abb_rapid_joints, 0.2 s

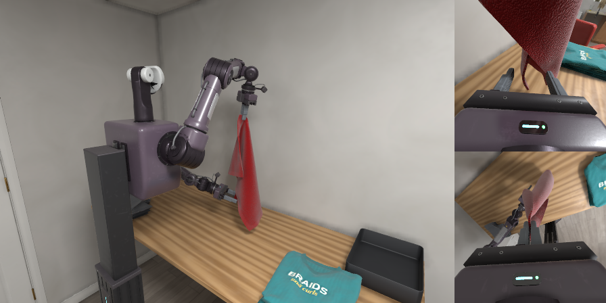R joints 154 5 -146 65 -83 82 -34, 518 -125 663, 0 21 -98, -35 -92 -19, 3. L joints 66 32 -115 88 20 4 -111, 533 -72 208, 41 -86 -29, -90 -43 -1, 68. Torso joints 885. Base. Camera -413 -844 779, 73 64 -24, 66 -75 0
T_ROB_R: MoveAbsJ [154.2,4.9,-146.0,65.4,-82.7,82.5,-33.8], vmax, fine, tool0;
T_ROB_R: g_MoveTo 2.8;
T_ROB_L: MoveAbsJ [66.3,32.3,-115.4,88.2,19.8,4.0,-111.5], vmax, fine, tool0;
T_ROB_L: g_MoveTo 67.7;
Set_torso [884.5];
Set_base [0.0,0.0,0.0];

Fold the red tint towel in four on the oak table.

T_ROB_R: MoveAbsJ [154.3,4.9,-146.1,65.4,-82.6,82.5,-33.9], vmax, fine, tool0;
T_ROB_R: g_MoveTo 0.5;
Set_base [0.0,-0.1,0.0];
